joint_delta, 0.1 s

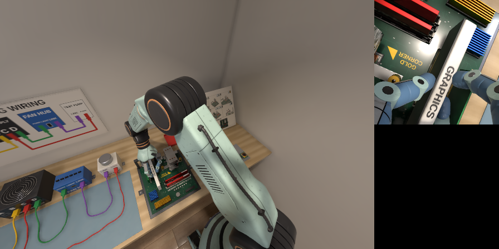R joints -21 37 95 7 67 -71, 375 185 80, -45 -1 -89, 3 100 -3, 24, tips 0 -10 148, 18 17 148, -17 18 147. Torso joints 292. Base. Camera 43 172 697, 63 -33 -70, -47 -88 0

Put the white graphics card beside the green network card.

R499499501501499501502t500497500i502500500m498500500 B500500500
